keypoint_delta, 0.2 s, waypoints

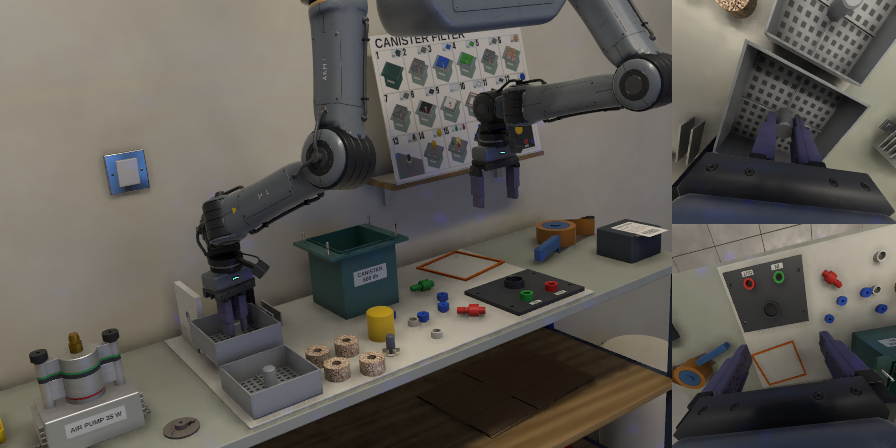R 330 413 1569, 0 100 0, -86 0 -52, 94. L -257 563 1311, 0 100 0, -68 0 -73, 23. Base. Camera 651, -3 27 96, 100 9 0

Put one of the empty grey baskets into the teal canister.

R500500500 L522453511501500506489501492 B500500500
